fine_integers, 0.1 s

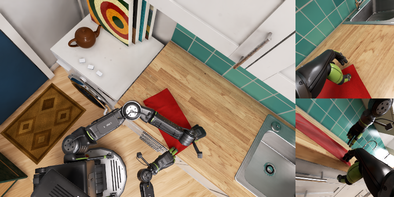R 532 123 903, 52 23 -82, 74 35 57, 56, tips 15 12 124, 24 82 125, 6 83 125, -10 40 66, -21 39 59. L 688 183 972, 7 -11 -99, -94 -35 -3, 37, tips 15 -21 124, 24 -73 125, 6 -73 125, -10 -40 66, -21 -39 59. Camera 279 129 2083, 14 28 -95, 98 -14 10
53183,12287,90327,14633,22899,7050,5570,1508,1163,12430,2358,8216,12516,612,8250,12506,-979,4040,6602,-2096,3900,5912,68756,18257,97209,25365,-17595,1885,3747,1491,-2054,12422,2383,-7327,12521,641,-7276,12495,-962,-3981,6584,-2141,-3940,5924

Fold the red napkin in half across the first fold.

52926,11166,90207,14645,22905,7011,5480,1514,1172,12432,2349,8164,12516,601,8154,12490,-983,4054,6618,-2083,3932,5913,68754,18277,97192,25367,-17593,1886,3755,1513,-2074,12415,2380,-7283,12518,638,-7282,12491,-965,-3973,6584,-2130,-3949,5946
